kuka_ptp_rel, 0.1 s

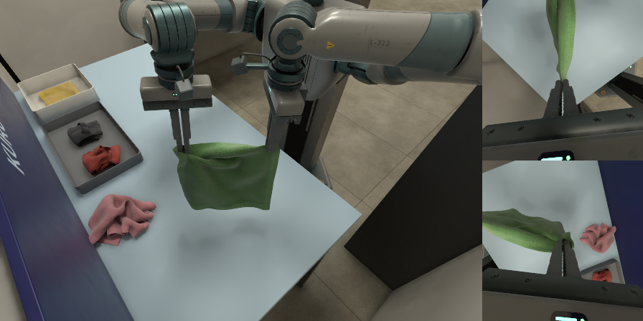R joints 106 6 -78 75 95 -103 18, 649 51 300, 13 3 -99, 79 -61 9, 4. L joints 135 41 -112 113 121 -85 24, 511 200 301, 6 -1 -100, -67 -74 -3, 4. Torso joints 613. Base. Camera 871 417 765, -47 -40 -79, -66 76 0

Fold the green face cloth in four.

R: PTP_REL {A1 0.88, A2 1.21, A3 -1.19, A4 1.81, A5 1.23, A6 0.71, A7 -1.84}
R: GRIP(4.2)
L: PTP_REL {A1 0.78, A2 -1.87, A3 0.18, A4 0.94, A5 1.26, A6 1.20, A7 5.05}
L: GRIP(1.2)
